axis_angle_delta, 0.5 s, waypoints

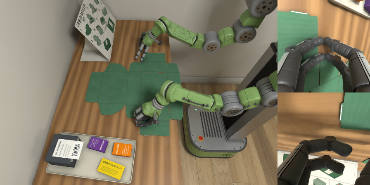R 640 -284 25, 49 -23 -84, 12 97 -20, 63, tips 18 25 95, 18 103 128, -18 103 128, -18 22 98. L 633 251 18, 54 21 -82, 83 1 55, 0, tips 18 6 146, 18 -7 146, -18 -3 144, -18 9 147. Base. Camera 625 634 867, 1 -55 -83, -100 -2 0

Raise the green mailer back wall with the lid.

right position: -0.1 -0.1 0.1; rotation: -0.84 0.51 0.17 0.9; gripper: 6.1; index: 0.0 0.0 0.0; middle: 0.0 0.0 -0.1; ring: 0.0 0.0 0.0
left position: 0.0 -0.1 0.0; rotation: 0.00 0.96 -0.26 0.3; gripper: 0.0; thumb: 0.0 0.3 0.0; index: 0.0 -0.2 0.0; middle: 0.0 -0.9 0.2; ring: 0.0 0.1 -0.1
base: 0.0 0.0 0.0
